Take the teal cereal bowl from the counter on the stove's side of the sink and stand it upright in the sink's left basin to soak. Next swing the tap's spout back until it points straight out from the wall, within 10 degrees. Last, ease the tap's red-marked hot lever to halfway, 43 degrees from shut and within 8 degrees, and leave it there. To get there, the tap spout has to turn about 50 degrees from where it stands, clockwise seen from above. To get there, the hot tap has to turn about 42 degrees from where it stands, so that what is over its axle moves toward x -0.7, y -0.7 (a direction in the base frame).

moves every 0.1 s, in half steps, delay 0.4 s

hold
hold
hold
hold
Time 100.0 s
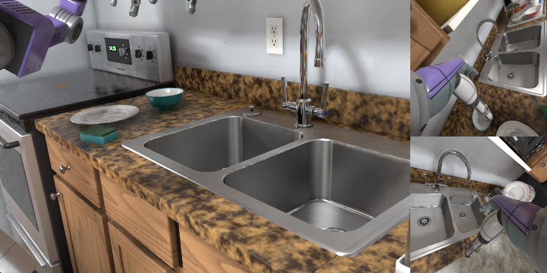C519 R477506467500600500599500487096t515488623i521606624m504606625r487607622e429481402 L446501573500600500401500513096t515512623i521394624m504394625r487393622e387515590

hold
hold
hold
hold
hold
hold
L500500500
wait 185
R498500486e492492484 L498516499500498500500t500495501i500505501m500506500r500506500
R494502468e484486468 L498536499499496502500t500489501i500511501m500511500r500511500
R489504447e479494447 L498560499496492502500t500489501i500512501m500512500r500512500
R486506428 L500580500494488501500t500488500i500512500m500512500r500512500
R485506415 L506592499494484501500t500488500i500511500m500512500r500512500
R485506412 L510596497493482502500t500488500i500511500m500512500r500512500
R484506417 L512592497493482502500t500488500i500511500m500512500r500512500
R485506419 L514588498493480502500t500489500i500511500m500512500r500512500
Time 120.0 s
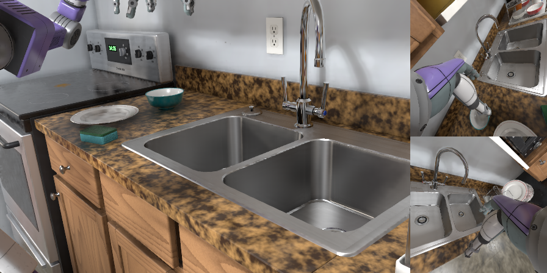C519 R476506460500600500599500487096t515488623i521606624m504606625r487607622e426479395 L446509573499600499401499510083t515502624i521405626m504404625r488404622e384521591

R491504439 L513566499494484501500t500491500i500505500m500505500r500505500e470526493
R494502461 L507542500494490501500t500498500i500505500m500505500r500504500
R496500482 L504524501t500497500r500502500
Lt500496499i500505499
Lt500499500i500501500
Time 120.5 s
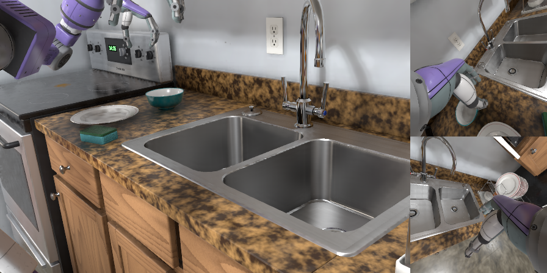C519 R471508437500600500599500487096t515488623i521606624m504606625r487607622e418485374 L448534572498600493400497493046t515484624i521423626m504423625r488423622e373536589

Lt500499500
Lt500501500
L500500500
L503502500
L508504496497500500500
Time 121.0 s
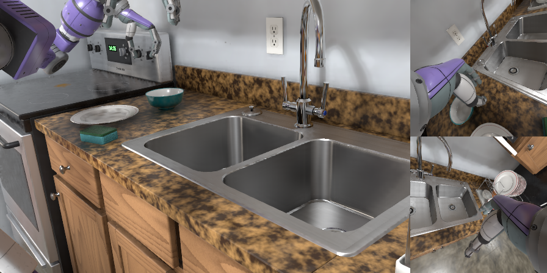C519 R470508432500600500599500487096t515488623i521606624m504606625r487607622e416486370 L449540572498599490401496489036t515479624i521428626m504428625r488427622e371538589

L514506495493500502500e512500501
L518508493492500501500e516506499
L520508493492500501500e518506499
L524510491490498503500e520502500
R501502498 L527512487488498503500e523502499
L529512487486498505500e526502499
L534514488486498505500e528500498
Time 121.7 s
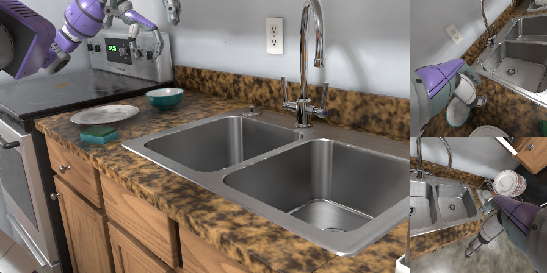C519 R470508432500600500599500487096t515488623i521606624m504606625r487607622e416486371 L452541570496599486401495489036t515479624i521428626m504428625r488427622e373538589

L538516486485496507500e531498498
L538516486487496508500e531498498
L537514487488494506500e531494498
L537514490487492508500e531492498
L539516494488490509500e531488498
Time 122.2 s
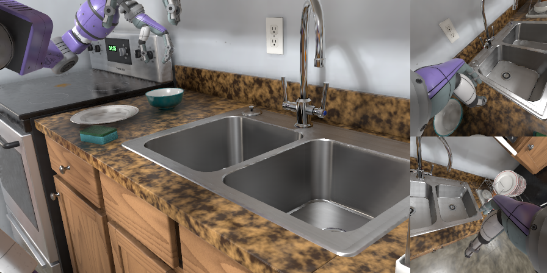C519 R471508432500600500599500487096t515488623i521606624m504606625r487607622e416486371 L460544567493596475401489488036t515479624i521428626m504428625r488427622e380539588

L540516497490488510500e531484498
L536516502491488508500e527486497
L536516509493484510500e524484498
L534516515495482511500e523476499
L531516522495480511500e517474500
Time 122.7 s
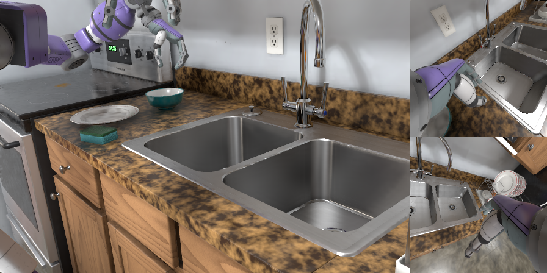C519 R471508432500600500599500487096t515488623i521606624m504606625r487607622e416486371 L470548563487592462404479484036t515479624i521428626m504428625r488427622e388536588

L526516532496476509500e516480499
L520514540497474508500e510480500
L516514549498472509500e506472502
L513514557498472509500e503468502
L507514565498468509500e498470503
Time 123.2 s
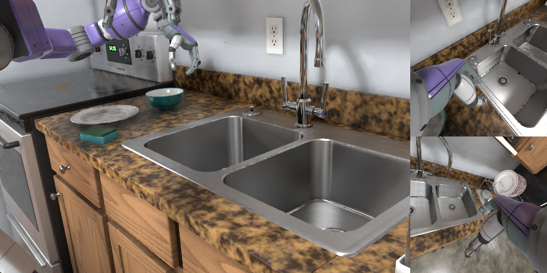C519 R471508432500600500599500487096t515488623i521606624m504606625r487607622e416486371 L479553566484587454410468471036t515479624i521428626m504428625r488427622e395529588

L498514570500466507500e492476504
L490514577501466506500e489482505
L486514579501466506500e486484505
L481514580501466506500e486484505
L474514583499466504500
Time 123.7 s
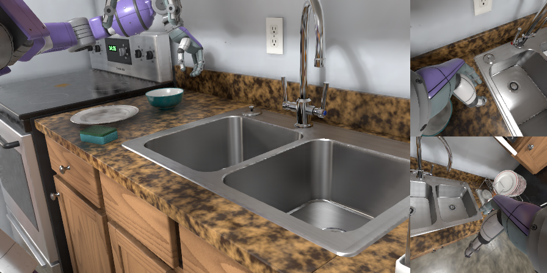C519 R471508432500600500599500487096t515488623i521606624m504606625r487607622e416486371 L484556580490585448424459450036t515479624i521428626m504428625r488427622e397523588

L468516581499466504500
L463518577499466504500e481488506
L463516574500468503500e481490506
Re503502500 L461516570500470503500e482502504
Re497490500 L460516565499472502500e481502506
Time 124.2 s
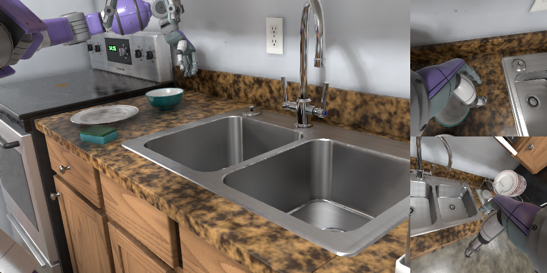C519 R471508432500600500599500487096t515488623i521606624m504606625r487607622e416486370 L480560602503584446447455428036t515479624i521428626m504428625r488427622e393518589

L457522562498470503500e482504504
L456522557499474504500e482502504
L461520546500478503500e485504504
L468516536499482502500e488504503
L473514530499486502500e490504503
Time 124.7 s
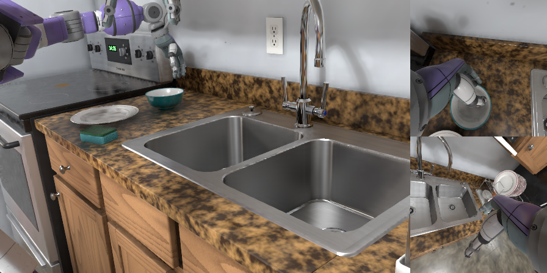C519 R471508432500600500599500487096t515488623i521606624m504606625r487607622e416486371 L470564621516584448470453417036t515479624i521428626m504428625r488427622e388517590

L478510523500488500500e490502503
L481510519500490500500e493502502
L489506512499494502500e496502502
L495502506e500502500
hold
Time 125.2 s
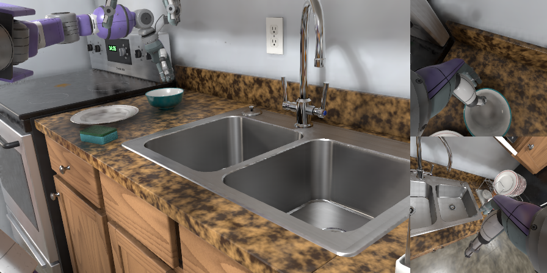C519 R471508432500600500599500487096t515488623i521606624m504606625r487607622e416486371 L461569634525583450488452413036t515479624i521428626m504428625r488427622e385517591

hold
L500500500
hold
L500508497t500496500i500505500m500505500r500505500
L503524492i500506500
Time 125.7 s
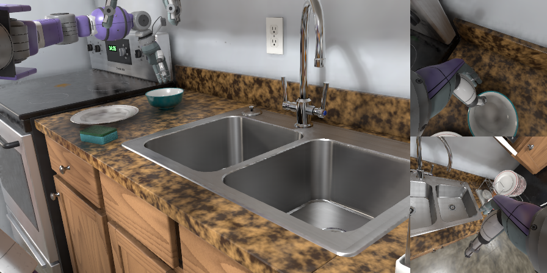C519 R471508432500600500599500487096t515488623i521606624m504606625r487607622e415486371 L458571637527583451493451413036t515479624i521428626m504428625r488427622e384518591

L504540488t500496500i500506500m500505500r500505500
L505552484t500497500i500506500m500505500r500505500
L505556484t500497500i500506500m500505500r500505500
L503548485t500497501i500506500m500505500r500505500
L500534490t500496501i500506500m500505500r500505500
L498516496t500495500i500506500m500505500r500505500
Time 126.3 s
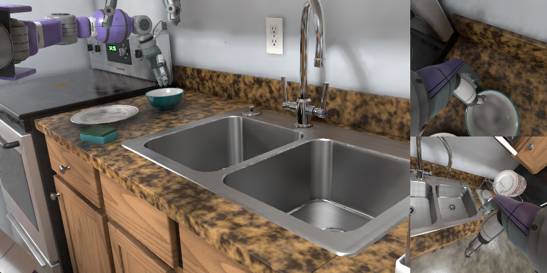C519 R471508432500600500599500487096t515488623i521606624m504606625r487607622e415486371 L459576635527583451493451413027t515475624i521434626m504433625r488432622e384518591

L498502499t500493500i500507500m500505500r500505500
Lt500493500i500507500m500505500r500505500
Lt499494500m500505500r500505500
Lt499494500i500502499m500506500r500505500
Lt500497499i500504499m500501500r500506500
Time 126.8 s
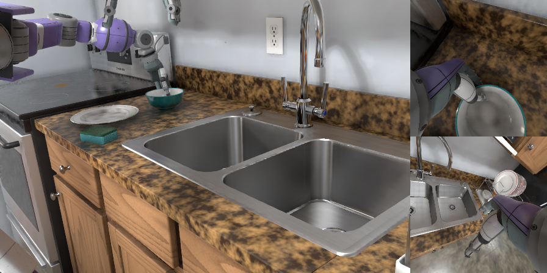C519 R471508432500600500599500487096t515488623i521606624m504606625r487607622e415486371 L459586632527583451493451413013t515470625i521443626m504441626r488440622e384519591

Lt501491497i499507498m500501499r500507500
Lt502486494i499510496m500502497
Lt502483493i499511495m500504497r500503499
Lr501504498
Lt502483494i499511496
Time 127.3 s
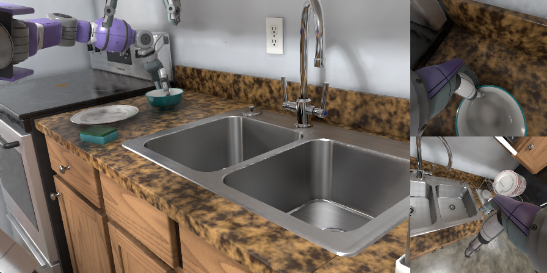C519 R471508432500600500599500487096t515488623i521606624m504606625r487607622e415486371 L459586632527583451493451413001t515464625i521448626m504447626r487448622e383519591

Lt502483494i498512496
L500494500t502482494i498513495
L500482500
L500466500t502480492
L500446500t503478491
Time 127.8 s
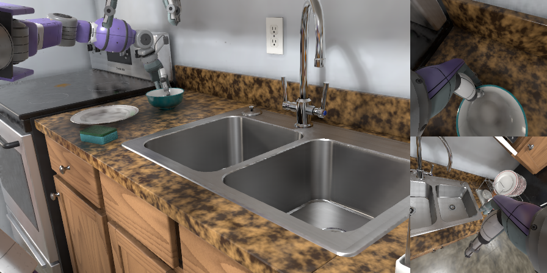C519 R471508432500600500599500487096t515488623i521606624m504606625r487607622e415486371 L459586632527583451493451413000t515462624i522449626m504448624r487451622e383519591

L500438500
L498448499t503477491i498513494r501504498
L498468499
L500486500
hold
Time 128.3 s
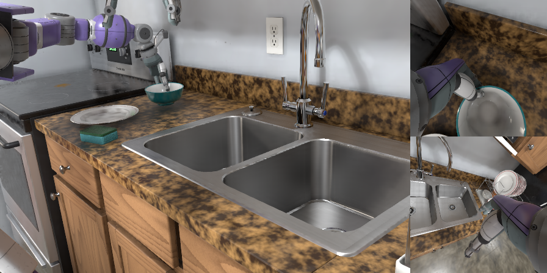C519 R471508432500600500599500487096t515488623i521606624m504606625r487607622e415486371 L459579632527583452493452413000t515463624i521450625m504448624r487451622e382518591

hold
Lt505478491i503516494m500502500r500502499
L503498492
L512498477
L525498456500502500500
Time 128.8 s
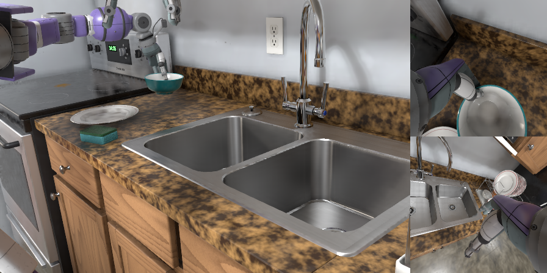C519 R471508432500600500599500487096t515488623i521606624m504606625r487607622e415486371 L459572632527583452493452413000t513462624i517449626m504448624r488452621e381517591

L539498430498506499500
L549496412497508500500
L551496406499508502500
L553498405500506500500
L555496401498506499500
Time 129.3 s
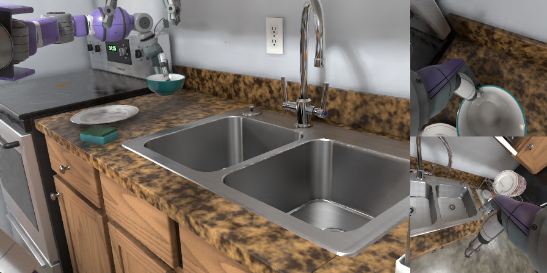C519 R471508432500600500599500487096t515488623i521606624m504606625r487607622e415486371 L462572627527583452493452413000t513462624i517449625m504449624r487452622e381517591

L554496403497508500500
L553498405497508500500
L551498403497508500500
L552496402498508499500
L551496406498508499500e558504485
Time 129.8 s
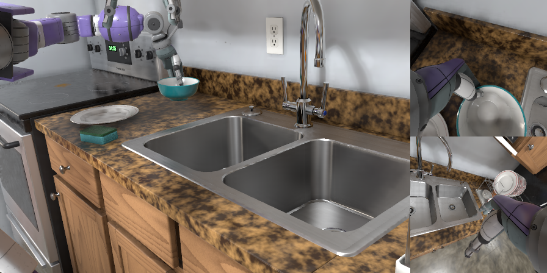C519 R471508432500600500599500487096t515488623i521606624m504606625r487607622e415486371 L476571601524583450487452413000t513462624i517449625m504449624r487452622e386517590

L553496405497508500500e563500479
L553496407497506500500t506477491i502516493m501501500
L551498406500506500500
L554498403500508500500i500514494m500501500
L551500406500508500500i495508497m500503499
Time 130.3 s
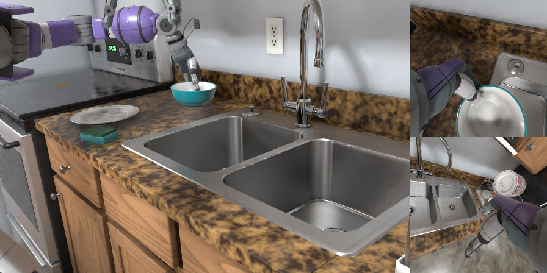C519 R471508432500600500599500487096t515488623i521606624m504606625r487607622e415485371 L490571574520583448480451415000t513462624i517449625m504449624r487452622e400520587

L550510408498506499500
L548532414498506499500t503479491i497514494r501504498
L541556424i498517493e554518453
L528580448498504499500e536524464
L516598472e521534475
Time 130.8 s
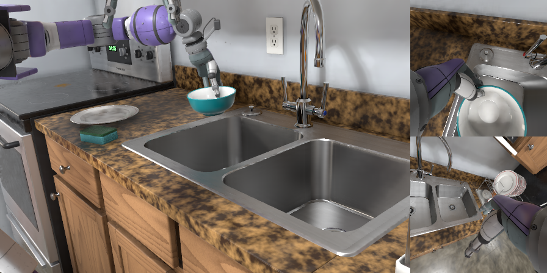C519 R471508432500600500599500487096t515488623i521606624m504606625r487607622e416486371 L505571548516583447474452416000t516461624i523449626m504447625r487451622e419521578

L505608489i502518492r500501500
L501608498
L499610502
L498604503500500500500i499513494
L498588503e509536477
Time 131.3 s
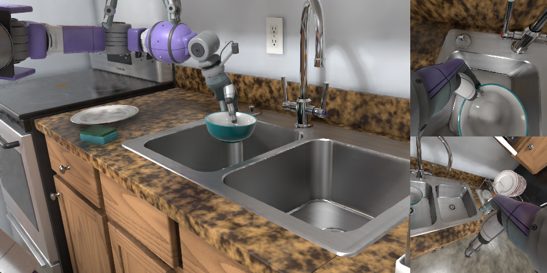C519 R471508432500600500599500487096t515488623i521606624m504606625r487607622e415485371 L514588531514583446471451418000t514461624i517448626m504448625r488453621e431528566

L499574502e509528477
L500554500
L499540502
L499532502
L500524500
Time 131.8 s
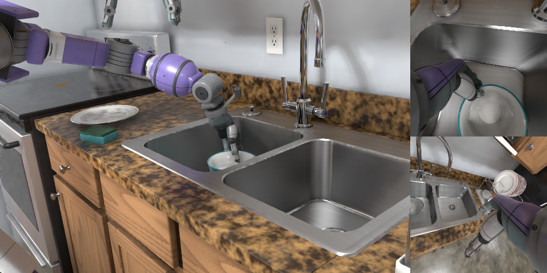C519 R471508432500600500599500487096t515488623i521606624m504606625r487607622e415486370 L514617530514583446471451418000t515462624i521449626m504448625r487452622e433540561

L500512500
hold
hold
Lt502487496i499509497m500502499
Lt500498500i500502500m500501500r500501500
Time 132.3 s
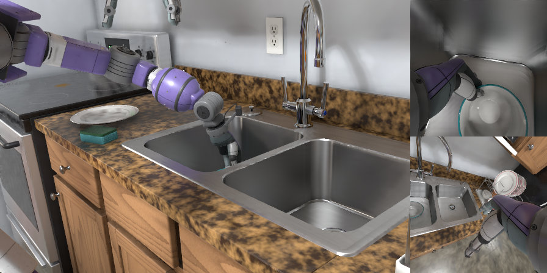C519 R471508432500600500599500487096t515488623i521606624m504606625r487607622e415485370 L515629530514583446471451418000t515461624i521448626m504448625r487452622e435545556

Lt500501500i500499500m500499500r500499500
Lt500501500i500498500m500498500r500498500
Lt500501499i500497500m500497500r500497500
Lt500501499i500497500m500497500r500497500
Lt500507500i500491500m500492500r500489500
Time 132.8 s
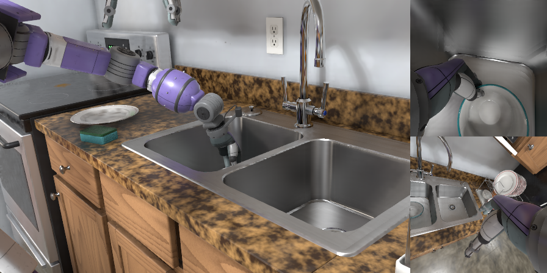C519 R471508432500600500599500487096t515488623i521606624m504606625r487607622e415485370 L515629530514583446471451418000t515463625i521448626m504448625r487452622e434545556

Lt500508500i500490500m500491500r501490500
Lt500505500r501492499
Lt500501500r500493500
hold
hold
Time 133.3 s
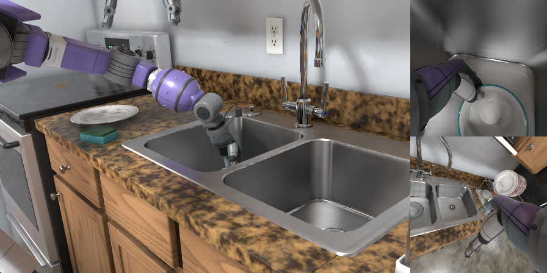C519 R471508432500600500599500487096t515488623i521606624m504606625r487607622e415485370 L514629530514583446471451418008t515466624i521443626m504443625r487447622e434545556

hold
hold
L501482506t500503500i500497500m500496500r500497500
L505462511502502501500t500509500i500491500m500490500r500491500
L506436512507508500500t500514500i500486500m500486500r500488500
L505420511512514497500t500517500i500483500m500484500r500487500
